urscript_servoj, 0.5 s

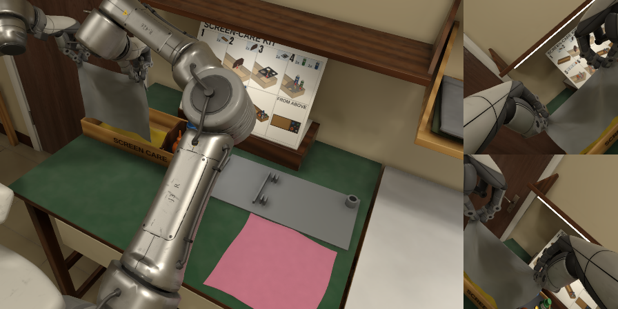R joints 123 34 -84 75 -101 73 -116, 665 101 291, 24 -1 -97, 96 13 23, 0, tips 18 47 132, 25 62 134, 7 60 134, -11 46 60. L joints 75 73 -38 115 70 -82 46, 668 291 292, 24 -1 -97, -96 17 -23, 0, tips 18 -46 133, 26 -60 135, 6 -58 134, -11 -46 60. Torso joints 500. Base. Camera -63 -428 800, 72 24 -65, 39 -92 9
servoj([2.1460, 0.5872, -1.4591, 1.3114, -1.7549, 1.2787, -2.0245]) # right
rq_move(255) # right
set_thumb([0.018, 0.047, 0.132]) # right
set_index([0.025, 0.062, 0.134]) # right
set_middle([0.007, 0.060, 0.134]) # right
set_ring([-0.011, 0.046, 0.060]) # right
servoj([1.3163, 1.2817, -0.6563, 1.9984, 1.2231, -1.4347, 0.8095]) # left
rq_move(255) # left
set_thumb([0.018, -0.046, 0.133]) # left
set_index([0.026, -0.060, 0.135]) # left
set_middle([0.006, -0.058, 0.134]) # left
set_ring([-0.011, -0.046, 0.060]) # left
set_torso([0.500])
set_base([0.000, 0.000, 0.0000])

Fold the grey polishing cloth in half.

servoj([2.0894, 0.5293, -1.4633, 1.1196, -1.7655, 1.2107, -2.1591]) # right
set_thumb([0.018, 0.055, 0.129]) # right
set_index([0.024, 0.057, 0.133]) # right
set_middle([0.007, 0.056, 0.132]) # right
set_ring([-0.011, 0.047, 0.061]) # right
servoj([1.3475, 1.1725, -0.7106, 1.8174, 1.1532, -1.3922, 0.7199]) # left
rq_move(254) # left
set_thumb([0.019, -0.056, 0.130]) # left
set_index([0.024, -0.053, 0.133]) # left
set_middle([0.006, -0.055, 0.132]) # left
set_ring([-0.011, -0.047, 0.061]) # left
set_base([0.000, 0.000, -0.0003])
